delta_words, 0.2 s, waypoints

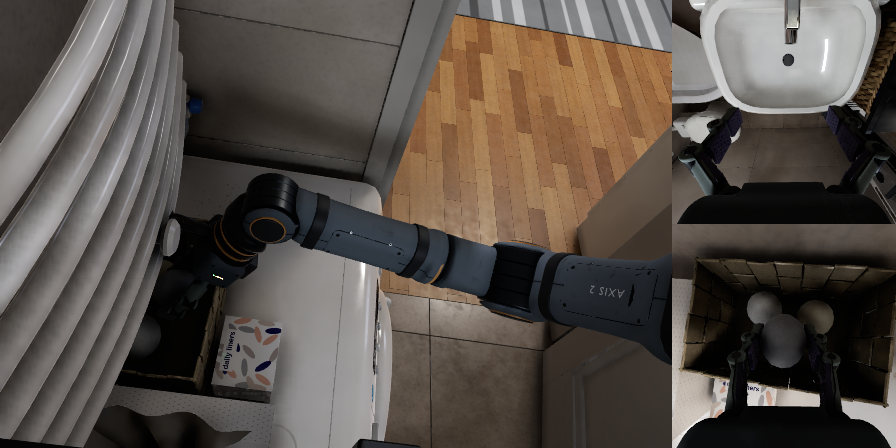R -132 709 332, -56 82 -11, -2 11 99, 53. L -67 584 -653, 0 100 0, 9 0 100, 106. Camera 1659, 12 83 54, 99 -14 0

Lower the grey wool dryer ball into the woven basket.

R right 1 down 19 near 6 tipaway 2 cw 3 tipright 7 close 1 L right 0 tipaway 0
